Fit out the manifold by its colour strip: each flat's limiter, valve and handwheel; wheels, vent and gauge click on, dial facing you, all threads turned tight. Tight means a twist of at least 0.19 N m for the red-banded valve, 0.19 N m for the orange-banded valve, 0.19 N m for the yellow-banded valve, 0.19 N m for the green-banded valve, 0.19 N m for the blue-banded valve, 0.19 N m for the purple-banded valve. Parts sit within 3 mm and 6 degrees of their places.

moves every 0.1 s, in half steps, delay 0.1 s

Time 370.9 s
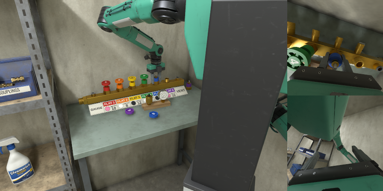C526 R577565418425440527558460571110e600583313 L516627554500600500592500540038e457521501

L501498496500608500500
L500498497500606500500
L500498497500572500500
hold
L501498496500506500500
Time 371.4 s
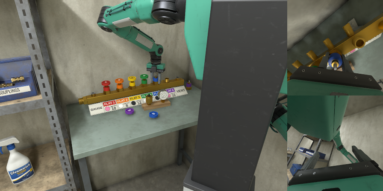C526 R577565418425440527558460571110e600583313 L516627554500600499592499460038e457521501

hold
L501498496500500500514
hold
L501496499500496500500
L501496499500466500500
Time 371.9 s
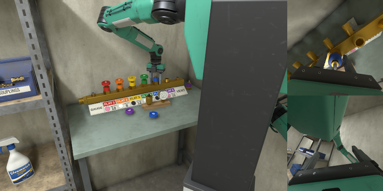C526 R577565418425440527558460571110e600583313 L516627553500600499592499460052e457521501

L501496499501426501500e503498503
L501498499501404501500
L501498499500400500500
L499498496500398500500
L500496497500398500500
